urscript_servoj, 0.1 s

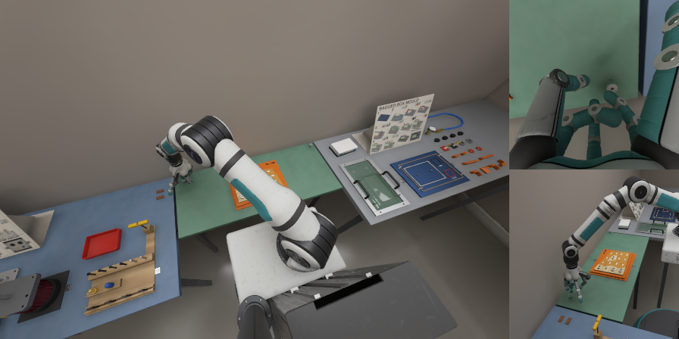R joints -36 57 76 0 48 14, 579 375 60, -1 -1 -100, 93 38 -1, 33, tips 0 -25 146, 112 -37 129, 14 19 147, -14 20 147, 20 7 93. Torso joints 753. Base. Camera 11 169 867, 53 -17 -83, -30 -95 0
servoj([-0.6266, 0.9945, 1.3220, -0.0087, 0.8367, 0.2430])
rq_move(202)
set_thumb([0.000, -0.025, 0.146])
set_index([0.112, -0.037, 0.129])
set_middle([0.014, 0.019, 0.147])
set_ring([-0.014, 0.020, 0.147])
set_little([0.020, 0.007, 0.093])
set_torso([0.753])
set_base([0.000, 0.000, 0.0000])

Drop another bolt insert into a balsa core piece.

servoj([-0.6440, 1.0662, 1.2024, -0.0043, 0.8673, 0.2923])
set_thumb([0.000, -0.025, 0.147])
set_index([0.111, -0.036, 0.129])
